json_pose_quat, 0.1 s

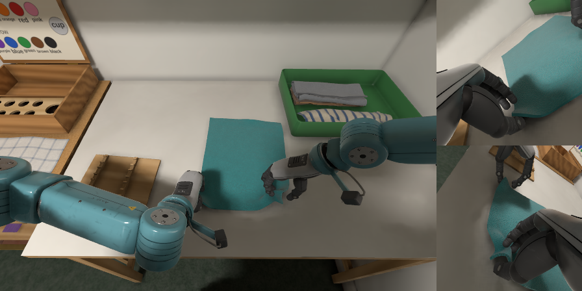R 397 -159 35, -13 -5 -99, 39 91 -10, 28, tips 15 27 124, 21 71 125, 4 71 125. L 395 48 26, 20 -10 -97, -98 0 -20, 24, tips 15 -27 124, 21 -66 125, 4 -67 125. Base. Head 0 52. Camera 166 0 520, 62 0 -78, 0 -100 0
{"right": {"position": [0.397, -0.159, 0.035], "rotation": [0.061, -0.203, -0.977, 0.040], "gripper": 0.028, "thumb": [0.015, 0.027, 0.124], "index": [0.021, 0.071, 0.125], "middle": [0.004, 0.071, 0.125]}, "left": {"position": [0.395, 0.048, 0.026], "rotation": [0.036, -0.697, 0.708, -0.109], "gripper": 0.024, "thumb": [0.015, -0.027, 0.124], "index": [0.021, -0.066, 0.125], "middle": [0.004, -0.067, 0.125]}, "base": [0.000, 0.000, 0.000], "head": [0.000, 0.901]}

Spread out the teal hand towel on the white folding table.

{"right": {"position": [0.395, -0.160, 0.038], "rotation": [0.060, -0.257, -0.964, 0.027], "gripper": 0.037, "thumb": [0.015, 0.023, 0.124], "index": [0.021, 0.076, 0.125], "middle": [0.005, 0.077, 0.125]}, "left": {"position": [0.391, 0.048, 0.027], "rotation": [0.027, -0.699, 0.708, -0.099], "gripper": 0.029, "thumb": [0.015, -0.023, 0.124], "index": [0.021, -0.070, 0.125], "middle": [0.004, -0.071, 0.125]}}
